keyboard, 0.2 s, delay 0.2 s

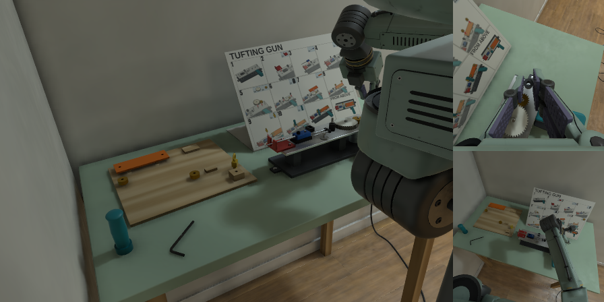R 358 311 870, 40 79 46, 76 0 -65, 15. Base. Camera 457, -4 46 89, 100 9 0

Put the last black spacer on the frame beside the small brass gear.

> x15
